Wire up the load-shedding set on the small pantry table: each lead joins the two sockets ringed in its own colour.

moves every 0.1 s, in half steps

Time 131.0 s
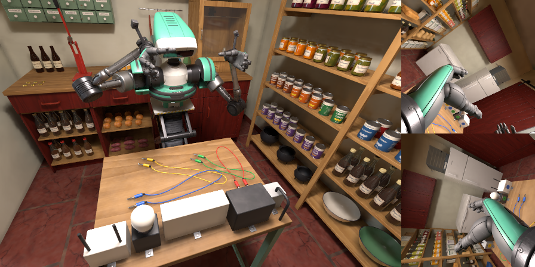C534 R470538417584485447455536418096t515488623i521606624m504606625r487607622l472604602e375584450 L535543460445489417417496556096t515512623i521394624m504394625r487393622l472396602e562630519

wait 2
Li501500500r500511501l500502501
Li502500500m501500500r500542494l502524507
Lm502500500r502564467l506554496
Lr503553448l507562468
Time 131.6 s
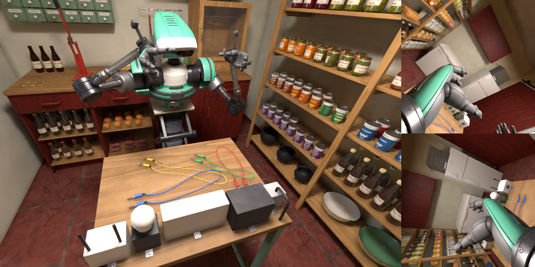C534 R470538417584485447455536418096t515488623i521606624m504606625r487607622l472604602e375584450 L535543460445489417417496556096t515512623i523395624m505394625r488435615l474421609e562630519

Li501500500r502525453l504539454
Lr501504475l501512464
Ll500500483
Lr500499497
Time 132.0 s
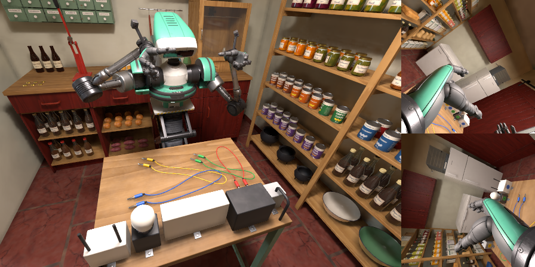C534 R470538417584485447455536418096t515488623i521606624m504606625r487607622l472604602e375584450 L535543460445489417417496556096t515512623i524395624m506394625r490460568l478461563e562630519

Ll501500497 B502499500
Lr500500499 B506498499
B513495498
B520492496
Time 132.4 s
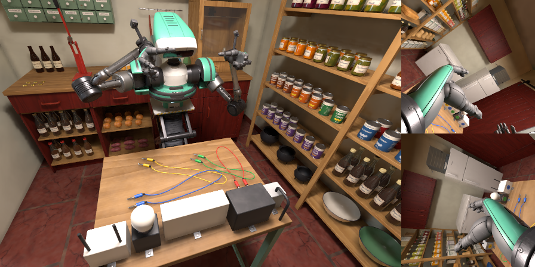C534 R470537415583485447455536418096t515488623i521606624m504606625r487607622l472604602e375584447 L535543459445488418417497556096t515512623i524395624m506394625r490460566l479461560e562630517

L500502493 B527490495
B531488495
B535487494
B538485494
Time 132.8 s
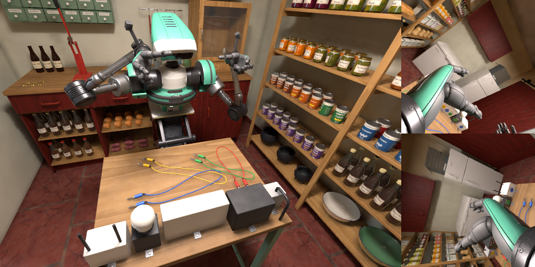C534 R469538401583485446454536419096t515488623i521606624m504606625r487607622l472604602e374584435 L534543443443489418418496557096t515512623i524395624m506394625r490460566l479461560e562630502

R498498501 B541485493
B542484493
B542484492
B540484493
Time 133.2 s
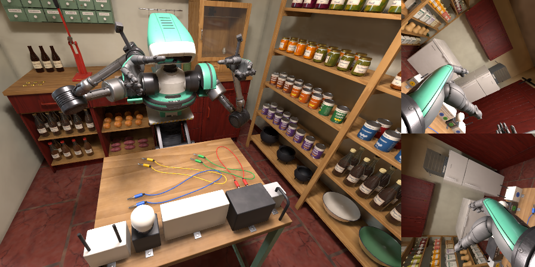C534 R466538383582485444452537420096t515488623i521606624m504606625r487607622l472604602e372584419 L532543424442489419419496559096t515512623i524395624m506394625r490460566l479461560e561630482

B538486494
B534487494
B529489495
B524491496
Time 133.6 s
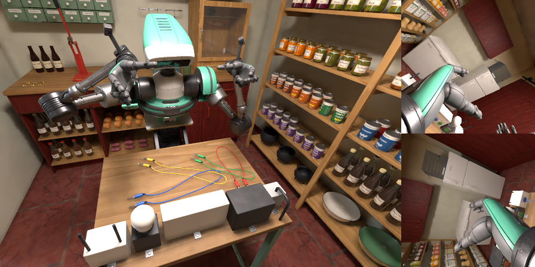C534 R463538367581485443451537421096t515488623i521606624m504606625r487607622l472604602e370584405 L530543407440489420420496560096t515512623i524395624m506394625r490460566l479461560e560630465

B518493497
B511496498
hold
hold
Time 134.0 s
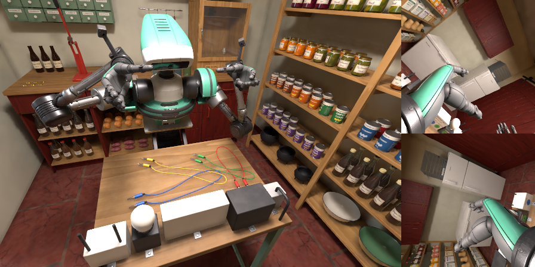C534 R462538361580485442450537421096t515488623i521606624m504606625r487607622l472604602e369584400 L529543400440489421421496561096t515512623i524395624m506394625r490460566l479461560e560630459

hold
hold
L498496497498500497500
L495488493494500492500
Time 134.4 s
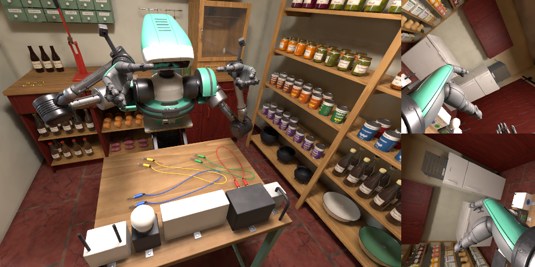C534 R462538362580485442450536421096t515488623i521606624m504606625r487607622l472604602e369584401 L530543402440489421421497561096t515512623i524395624m506394625r490460566l479461560e560630459

L495478496489498488500
L495470496486496483500
L491462494481496479500
L487456492477494474500
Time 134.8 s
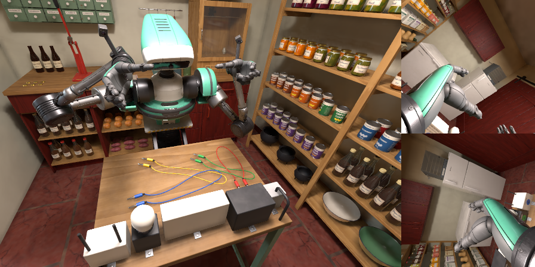C534 R462538362580485442450536421096t515488623i521606624m504606625r487607622l472604602e369584400 L528537400440488421420512559096t515512623i524395624m506394625r490460566l479461560e561628458

L483452493473494468500e514482500
L479446495468492461500e517478503
L478442496465488456500e516476501
L472438498461486452500e513472498
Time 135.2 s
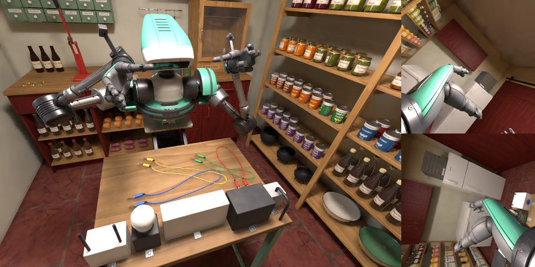C534 R462538362580485442450536421096t515488623i521606624m504606625r487607622l472604602e369584400 L524526399441487420424544548096t515512623i524395624m506394625r490460566l479461560e564624458

L466438500458482447500e516470499
L458440503454480442500e516468499
L452444504451476437500e517466500
L444452507449474431500
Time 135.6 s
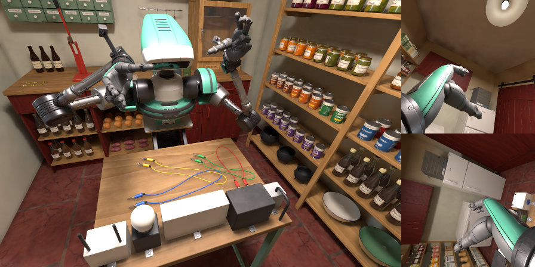C534 R462538362580485442450536421096t515488623i521606624m504606625r487607622l472604602e369584400 L516514399446484417446582520096t515512623i524395624m506394625r490460566l479461560e568617457

L440460508446472426500
L432472508441470422500
L427486507438468419500
L425504504436466415500
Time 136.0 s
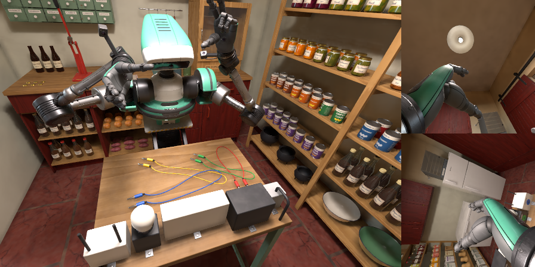C534 R462538362580485442450536421096t515488623i521606624m504606625r487607622l472604602e369584400 L504508400454477414497597476096t515512623i524395624m506394625r490460566l479461560e572609458

L425522501434466412500
L430542498432468411500
L437564493432472406500
L446584486432476403500
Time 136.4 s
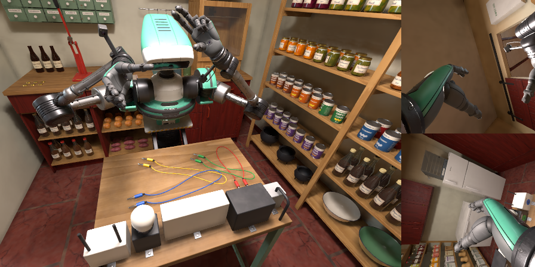C534 R462538362580485442450536421096t515488623i521606624m504606625r487607622l472604602e369584400 L490515400455464418558558443096t515512623i524395624m506394625r490460566l479461560e575601461

L461602479434480402500e517458525
L479618473437486403500e518458526
L498636472443494398500e517458527
L509664471457498393500
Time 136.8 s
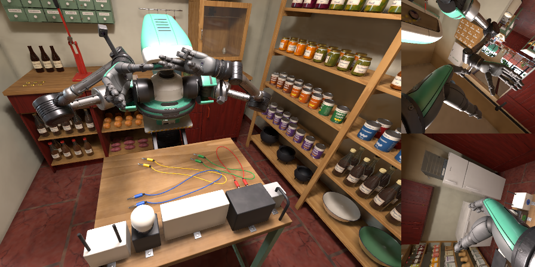C534 R462538362580485442450537421096t515488623i521606624m504606625r487607622l472604602e369584400 L484538395439465429579480441096t515512623i524395624m506394625r490460566l479461560e579594466

L519682475476500390500
L521702481489502386500
L519700496493510385500
L521688510494520390500e491458484
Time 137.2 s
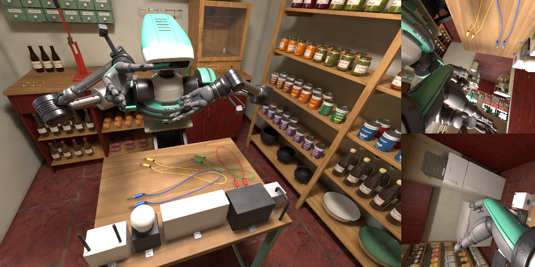C534 R462538362580485442450536421096t515488623i521606624m504606625r487607622l472604602e369584400 L487579392425509434537424447096t515512623i524395624m506394625r490460566l479461560e579587468

L533666519495526399500e487448485
L549644524498528406500e486448488
L561620528500528412500e488454489
L572604530503528417500e488456489
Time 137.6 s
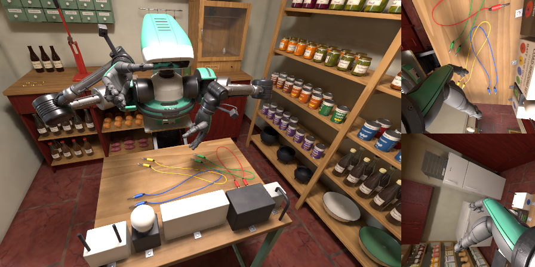C534 R462538362580485442450536421096t515488623i521606624m504606625r487607622l472604602e369584400 L496612397436555447472418450096t515512623i524395624m506394625r490460566l479461560e577577466

L582582526505526423500e488456496
L586562525507524429500e485458496
L587550527509520433500e489464498
L584534526510518437500e486464498
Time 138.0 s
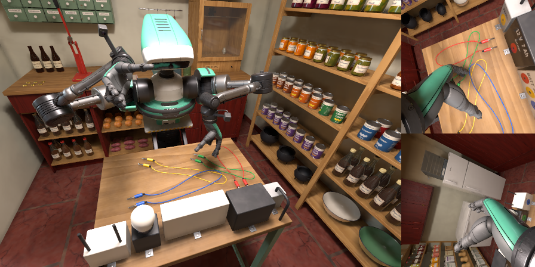C534 R462538362580485442450536421096t515488623i521606624m504606625r487607622l472604602e369584400 L515628402463583458428446457096t515512623i524395624m506394625r490460566l479461560e575569466

L579522523510514444500e488466501
L573512520510512452500e487472499
L566504517509510457500e491478501
L557500519508508463500e491480501
